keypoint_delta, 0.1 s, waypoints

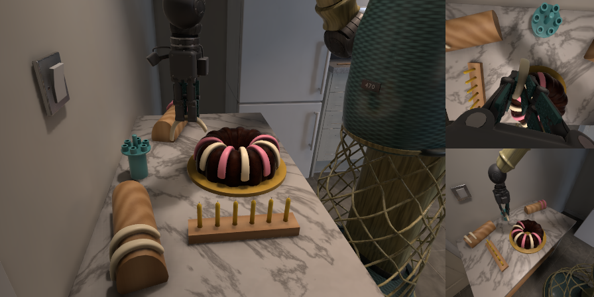R -81 248 666, -1 100 0, 12 0 99, 18. Base. Camera 462, 1 46 89, 100 -2 0

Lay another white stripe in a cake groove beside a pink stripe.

R511504531499499506501499496 B500500500
